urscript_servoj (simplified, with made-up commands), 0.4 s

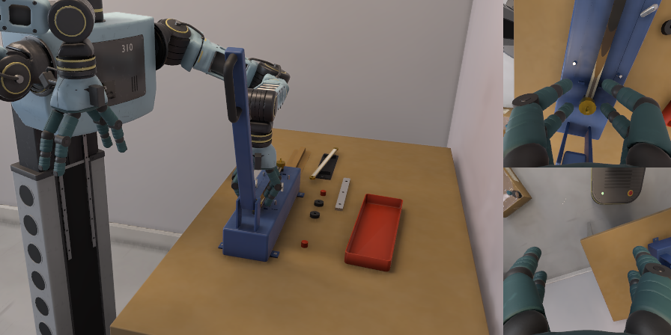R joints -3 120 23 132 -55 84 137, 329 -262 304, 0 0 -100, 0 100 0, 112, tips 19 -66 131, 19 66 131, -19 66 131, -19 -66 131. L joints 62 39 -72 110 -110 101 101, 418 132 103, -4 5 -100, 82 57 0, 36, tips 19 26 131, 19 -26 131, -19 -27 132, -19 27 132. Torso joints 710. Base. Camera 1034 -813 640, -51 77 -38, 82 57 3
right: servoj([-0.0463, 2.0881, 0.4092, 2.3057, -0.9603, 1.4630, 2.3933])
right: rq_move(0)
right: set_thumb([0.019, -0.066, 0.131])
right: set_index([0.019, 0.066, 0.131])
right: set_middle([-0.019, 0.066, 0.131])
right: set_ring([-0.019, -0.066, 0.131])
left: servoj([1.0773, 0.6790, -1.2494, 1.9174, -1.9176, 1.7556, 1.7573])
left: rq_move(172)
left: set_thumb([0.019, 0.026, 0.131])
left: set_index([0.019, -0.026, 0.131])
left: set_middle([-0.019, -0.027, 0.132])
left: set_ring([-0.019, 0.027, 0.132])
set_torso([0.710])
set_base([0.000, 0.000, 0.0000])

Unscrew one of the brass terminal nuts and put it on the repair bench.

left: servoj([1.1683, 0.6950, -1.3490, 1.9055, -1.9275, 1.6677, 0.7084])
left: rq_move(173)
left: set_index([0.019, -0.027, 0.131])
left: set_middle([-0.019, -0.026, 0.131])
left: set_ring([-0.019, 0.026, 0.131])
set_base([0.000, 0.000, -0.0001])
